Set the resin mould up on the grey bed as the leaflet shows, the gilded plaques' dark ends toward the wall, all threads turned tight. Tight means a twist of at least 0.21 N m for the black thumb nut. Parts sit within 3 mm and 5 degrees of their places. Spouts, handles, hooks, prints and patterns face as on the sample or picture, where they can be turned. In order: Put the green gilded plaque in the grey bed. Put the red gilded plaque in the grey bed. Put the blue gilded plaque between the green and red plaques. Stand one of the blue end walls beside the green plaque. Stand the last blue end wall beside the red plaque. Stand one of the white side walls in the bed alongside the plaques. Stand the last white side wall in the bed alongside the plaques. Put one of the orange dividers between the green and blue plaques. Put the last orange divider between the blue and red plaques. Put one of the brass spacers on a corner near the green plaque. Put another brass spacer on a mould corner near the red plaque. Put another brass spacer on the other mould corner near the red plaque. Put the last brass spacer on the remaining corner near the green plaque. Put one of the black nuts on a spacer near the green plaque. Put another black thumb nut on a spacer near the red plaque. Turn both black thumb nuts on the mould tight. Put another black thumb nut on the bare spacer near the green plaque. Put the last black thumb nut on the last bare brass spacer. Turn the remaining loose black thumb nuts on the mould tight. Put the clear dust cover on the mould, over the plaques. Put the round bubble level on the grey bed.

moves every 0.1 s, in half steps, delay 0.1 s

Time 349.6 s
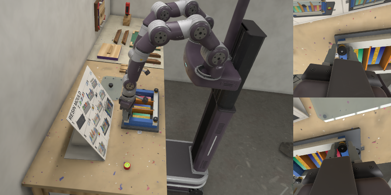C538 R504714541500600500498500600037e534594553 L500713475501600500526500597037e527592478

R502498500500386498500 L503498503500384500500
R502498502500386500500 L504498501498386500500
R503498503500386500500 L502498500498386500500
R503498503500384500500 L502498502500386502500
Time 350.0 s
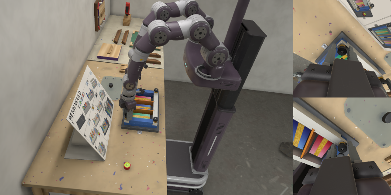C538 R504714541500600500423500563037e533594553 L501713475501600499443501582037e526592478

R502498500500384500500 L502498502500386502500
R502498500500386500500 L502496500500384500500
R502498500500386500500 L502496500500384500500
R502498502500386500500 L502498500500386502500
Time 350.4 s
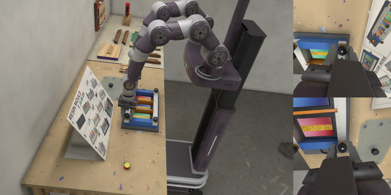C538 R504714541500600500402500482037e533594553 L500713475501600499400501509037e527592478

R502498502500386500500 L502498502500386502500
R502500502500386500500 L502498502500386500500
R502500500500384500500 L502498502500386500500
R502498500500384500500 L502498500500384500500
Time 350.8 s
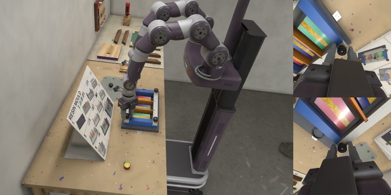C538 R504714541500600500451500413037e533594553 L500713475501600500429500430037e527592478

R502498500500404500500 L504498501498402502500
R502498502500448500500 L504498501498448502500
R503498503500484500484 L502498502500486500485
hold
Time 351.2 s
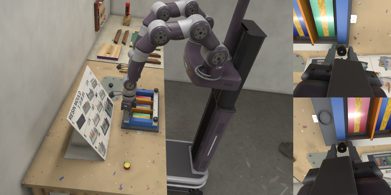C538 R504714541500600500505500400037e533594553 L501713475500600499477499403037e527592478

hold
R502498500
R502498500500520500500 L502498500500518500500
R502498500500564500500 L502498500500562500496
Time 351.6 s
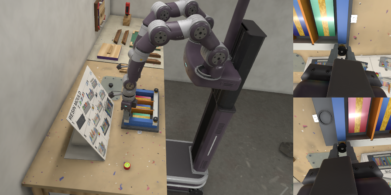C538 R504714541500600500503500400026e533594553 L501713475501600500475500403026e527592478

R502498500500600502500 L502498500500600500500
R502498500500612502500 L502498502500614500500
R502498500500614500500 L502498502500614500500
R502498500500614500500 L502498502500614500500
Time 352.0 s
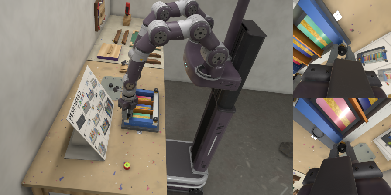C538 R504714541500600500435500424026e533594553 L500713475501600499417500444026e526592478

R502498502500614500500 L503498503500614500500
R502498502500614500500 L503498503500614500500
R502498502500616502500 L504498501500616498500
R503498503500616502500 L504498501500616498500
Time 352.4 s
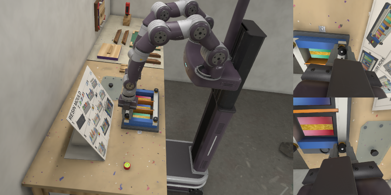C538 R503714541500600500400500500025e533594553 L500713475500600499404500527026e526591478

R503498503500614500500 L504498501500614500500
R503498503500614500500 L504498501500614500500
R503498503500616502500 L504498501500616500500
R503498503500616500500 L504498501500616500500
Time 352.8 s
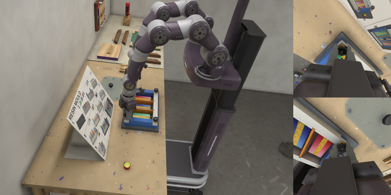C538 R503714541500600500436500576025e533594553 L500713475500600500459500591026e526591478

R506498501500614500500 L504498501498614500500
R506498501500614500500 L504498501498614500500
R506498501500614500500 L504498501500614500500
R506498501500616500500 L504498501500616500500
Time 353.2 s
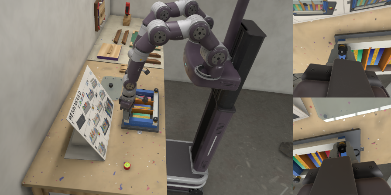C538 R503714541500600500517500599025e534594553 L500714475500600500543500590025e526591478

R504498501500616500500 L504498501500616500500
R504500499500614500500 L504498501500614500500
R504500499500614500500 L504498501500614500500
R504500499500616500500 L504498501498616500500
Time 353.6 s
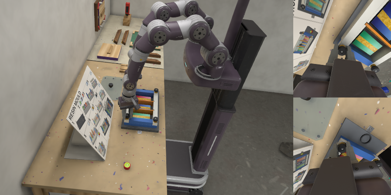C538 R503714541500600500586500551025e534594554 L500714475500600500597500525025e526591478

R504500499500616500500 L504498501498616500500
R504500499500614500500 L504498501500614498500
R502500498500614500500 L504498501500614498500
R502500498500616500500 L504498501500614500500
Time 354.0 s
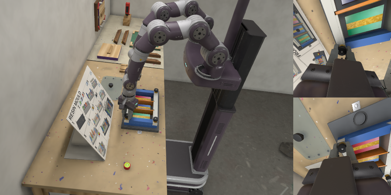C538 R504714541500600500594500467025e534594554 L500714475500600500582499442025e526591478

R502500498500598500500 L504498501500598500500
R502498498500552500500 L504498501500554500500
hold
R502498498500502500500
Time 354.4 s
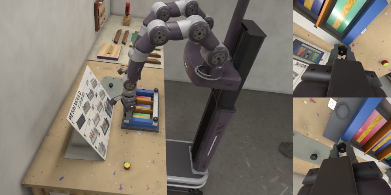C538 R504714541500600500562500422025e534594554 L500714475500600500538499408025e526591478

hold
hold
R502498498500498500512 L504498501500498500512
hold
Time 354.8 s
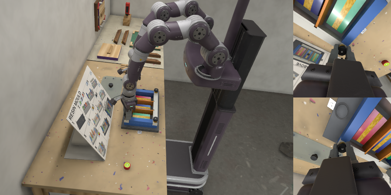C538 R504714541500600500562500421025e534594553 L500714475500600500538499408026e526591478

hold
L500498500500500500500
R502500502500482500500 L500498502500482500500
R502500502500438500500 L500498502500438500500
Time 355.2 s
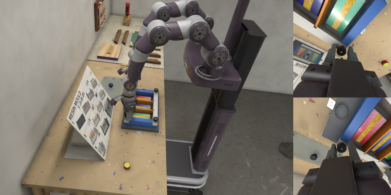C538 R504714541500600500564500423037e534594553 L501714475501600500540499408037e526592478

R502498502500400500500 L502498502500400500500
R502498502500386500500 L502498500498386500500
R502498502500386500500 L502496500498386500500
R502498502500386500500 L502496502500386502500
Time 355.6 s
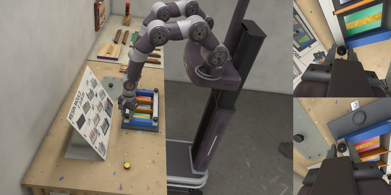C538 R504715541500600501599500485037e534594553 L500714475501600499591499458037e526592478

R502498500498386500500 L502498502500384502500
R504498501500384500500 L502498502500384500500
R502498502500384500500 L502498500500386500500
R502498502500386498500 L502498500500386500500
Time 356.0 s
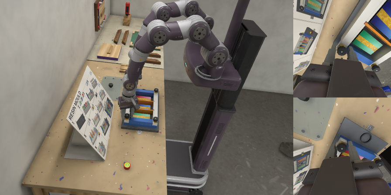C538 R504714541500600500575500566037e534594553 L500714475501600500590500543037e526592478

R502500502500386498500 L502498500500386500500
R502498500500386500500 L502498502500386500500
R502498500500386500500 L502498502500386500500
R502498502500384500500 L502498500500386500500
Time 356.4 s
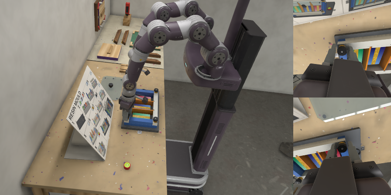C538 R504714541500600500499500600037e534594553 L500714475501600500526500597037e526592478

R502498502500384500500 L502498500500384500500
R502498500500386500500 L502498502500384500500
R502498500500386500500 L503498503498386500500
R502498502500386500500 L504498501498386500500
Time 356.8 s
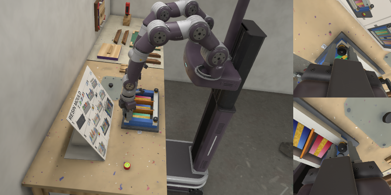C538 R504714541500600500422500563037e533594553 L500714475501600500443501582037e526592478

R502498502500386500500 L502498500500386502500
R502498500500386500500 L502498500500386502500
R502498500500384500500 L502498502500384500500
R502498500500384500500 L502498502500384500500
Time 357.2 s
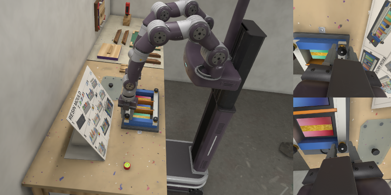C538 R504714541500600500402500482037e533594553 L500714475501600499400501509037e526592478

R502500502500386500500 L502498500500386502500
R502498502500386500500 L502496500500386502500
R502498502500386500500 L502496502500386500500
R502498500500386500500 L502498502500386500500
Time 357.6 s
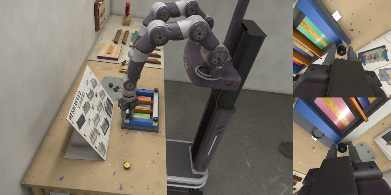C538 R503714541500600500451500413037e533594553 L500714475500600500429500430037e526592478

R502498500500402500500 L502498500498402500500
R502498500500446500500 L504498501498446500500
R502498502500486500485 L502498502500486500485
L502498502
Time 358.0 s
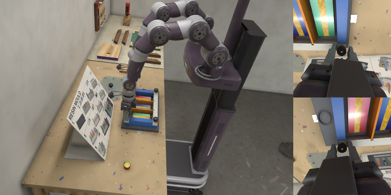C538 R504714541500600500505500400036e533594553 L501714475501600499477500403037e526592478

hold
L502498500500500502500
R502498500500518502495 L502498500500518502500
R502498500500562502500 L502498500500562500496
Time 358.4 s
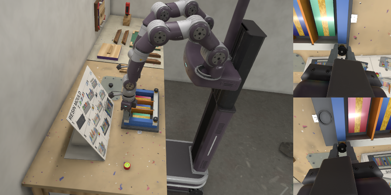C538 R504714541500600500502500400026e533594553 L500714475500600500475500403026e526592478

R502498500500598500500 L502498500500600500500
R502498500500612500500 L502498500500612500500
R502498500500614500500 L502498500500614500500
R502498500500616500500 L502498500500614500500
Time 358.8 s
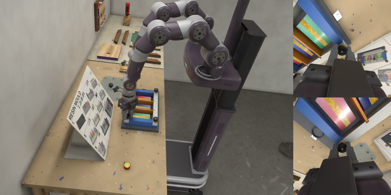C538 R504715541500600500436500423026e533594553 L500714475500600500417500444026e526592478

R502498502500616502500 L502498500500614500500
R502498502500614502500 L502498500500614500500
R504498501500614500500 L502498500500616500500
R504498501500616500500 L502498500500616500500
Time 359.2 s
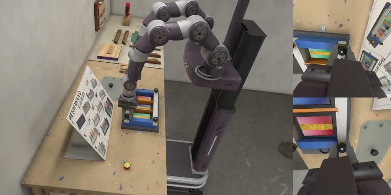C538 R503715541500600500400500500026e534594553 L500714475500600500404500527026e526592478

R502498500500616500500 L502498500500614500500
R504498501500614500500 L502498500498614500500
R504498501500614500500 L502498500498614500500
R504498501500614502500 L502498500500616500500
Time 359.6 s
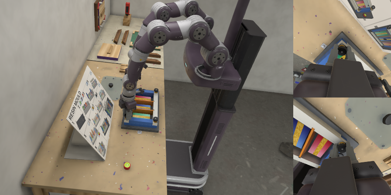C538 R503715541500600500435500576025e534594553 L500714475500600499458501591026e526592478

R504498501500616502500 L502498500500616498500
R504500501500616500500 L504498501500614500500
R504500501500614500500 L504498501500614500500
R504500501500614500500 L504498501500614500500
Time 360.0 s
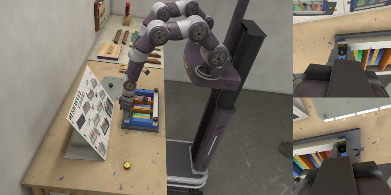C538 R503715541500600500517500599025e534594553 L500714475500600500543500590025e525592478

R504500501500616500500 L504498501498616500500
R504500501500616502500 L504498501498616500500
R504500501500614502500 L502498498500614500500
R504500501500614500500 L502498498500614500500
